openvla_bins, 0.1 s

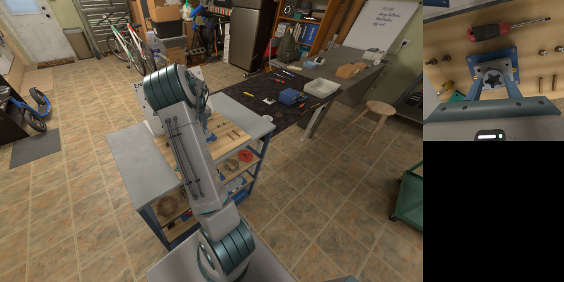R -60 -64 857, 0 71 70, 87 -35 35, 49. Base. Camera 643, 0 -71 -70

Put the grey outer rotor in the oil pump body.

127 129 129 128 128 128 82 128 128 128
